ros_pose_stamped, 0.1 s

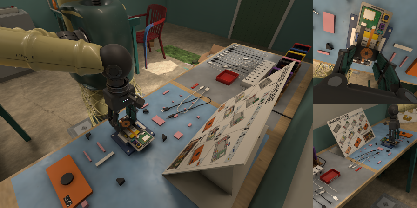R 594 -271 68, -10 0 -99, 0 -100 0, 58. Base. Camera 947 -449 480, -53 52 -67, 70 71 -1
pose: {position: {x: 0.5938, y: -0.2713, z: 0.0684}, orientation: {x: 0.999, y: -0.002, z: -0.052, w: 0.001}}
gripper: {position: 0.0581}
base: {forward: 0.0000, left: 0.0000, turn_left: 0.000}

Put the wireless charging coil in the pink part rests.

pose: {position: {x: 0.6135, y: -0.2999, z: 0.0716}, orientation: {x: 0.999, y: -0.003, z: -0.052, w: 0.001}}
gripper: {position: 0.0493}
base: {forward: -0.0001, left: 0.0000, turn_left: 0.000}
